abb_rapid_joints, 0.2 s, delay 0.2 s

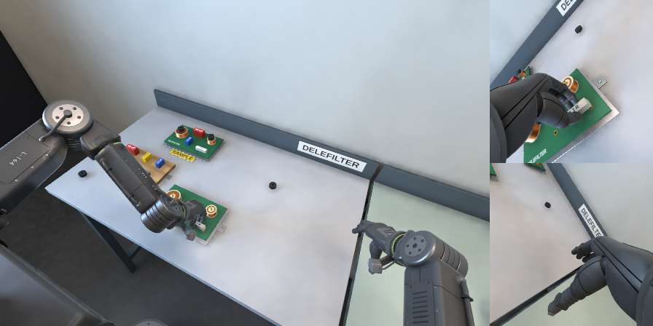R joints 115 79 -118 81 116 -55 -37, 524 -474 152, 0 0 -100, 86 50 0, 81, tips 13 -10 103, 18 89 104, 3 90 105, -11 90 102, -24 88 86. L joints 101 10 -118 116 52 -75 116, 436 -30 47, -2 2 -100, -100 2 2, 9, tips 13 -30 105, 20 -51 105, 6 -51 105, -8 -35 47, -18 -35 43. Torso joints 700. Base. Camera 144 -328 731, 62 30 -72, 46 -89 2
T_ROB_R: MoveAbsJ [115.0,78.8,-118.4,80.8,116.5,-55.5,-36.7], vmax, fine, tool0;
T_ROB_R: g_MoveTo 80.6;
T_ROB_R: Set_thumb [12.6,-10.4,103.3];
T_ROB_R: Set_index [17.7,89.0,104.3];
T_ROB_R: Set_middle [3.3,89.6,105.3];
T_ROB_R: Set_ring [-10.5,89.9,102.2];
T_ROB_R: Set_little [-23.7,87.8,85.8];
T_ROB_L: MoveAbsJ [100.7,10.4,-118.0,116.4,52.0,-75.2,116.0], vmax, fine, tool0;
T_ROB_L: g_MoveTo 8.5;
T_ROB_L: Set_thumb [12.7,-29.9,104.6];
T_ROB_L: Set_index [19.9,-51.3,104.8];
T_ROB_L: Set_middle [6.0,-50.8,105.2];
T_ROB_L: Set_ring [-8.0,-35.3,46.8];
T_ROB_L: Set_little [-18.2,-35.1,43.1];
Set_torso [700.1];
Set_base [0.0,0.0,0.0];

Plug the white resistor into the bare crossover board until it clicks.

T_ROB_R: MoveAbsJ [115.0,78.8,-118.4,80.7,116.5,-55.5,-36.7], vmax, fine, tool0;
T_ROB_L: MoveAbsJ [100.2,10.2,-118.3,116.1,51.4,-75.1,116.2], vmax, fine, tool0;
T_ROB_L: g_MoveTo 0.0;
T_ROB_L: Set_thumb [13.6,-42.4,100.6];
T_ROB_L: Set_index [19.2,-46.6,103.2];
T_ROB_L: Set_middle [5.4,-44.3,102.2];
T_ROB_L: Set_ring [-8.1,-34.6,47.2];
T_ROB_L: Set_little [-18.0,-35.1,43.1];
Set_base [0.1,-0.3,0.0];
